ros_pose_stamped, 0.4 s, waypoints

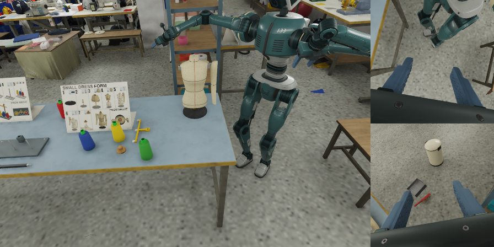R 456 -706 344, 14 -82 -56, -99 -16 -1, 66. L 277 280 436, -26 -37 -89, -80 59 -1, 62. Base. Camera 1314 690 906, -47 -61 -63, -76 64 -5
right_pose: {position: {x: 0.4564, y: -0.7058, z: 0.3440}, orientation: {x: 0.671, y: -0.573, z: 0.362, w: 0.301}}
right_gripper: {position: 0.0657}
left_pose: {position: {x: 0.2771, y: 0.2801, z: 0.4355}, orientation: {x: 0.437, y: -0.869, z: 0.109, w: 0.206}}
left_gripper: {position: 0.0622}
base: {forward: 0.0000, left: 0.0000, turn_left: 0.000}

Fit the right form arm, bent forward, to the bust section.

right_pose: {position: {x: 0.4560, y: -0.7060, z: 0.3439}, orientation: {x: 0.671, y: -0.573, z: 0.362, w: 0.300}}
left_pose: {position: {x: 0.2768, y: 0.2795, z: 0.4358}, orientation: {x: 0.437, y: -0.869, z: 0.108, w: 0.206}}
base: {forward: -0.0327, left: -0.0611, turn_left: 0.148}
